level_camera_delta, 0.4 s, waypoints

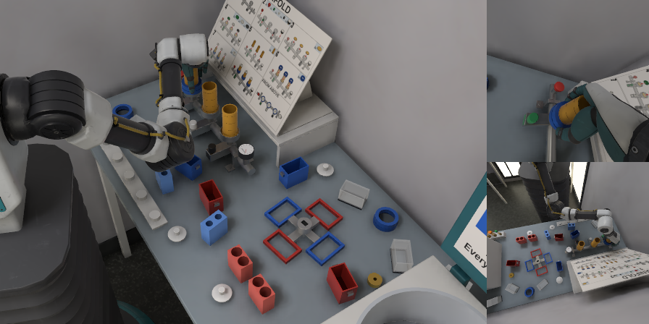R -151 1076 1291, -1 100 0, -10 0 99, 53, tips 15 13 125, 22 81 125, 4 81 125, -12 76 122, -27 78 109. Base. Camera 1186, 0 74 67, 100 0 0

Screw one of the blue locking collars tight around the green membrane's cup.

R501500501499600500485t501518497i499487498m500491498r499498500l500498500 B500500500
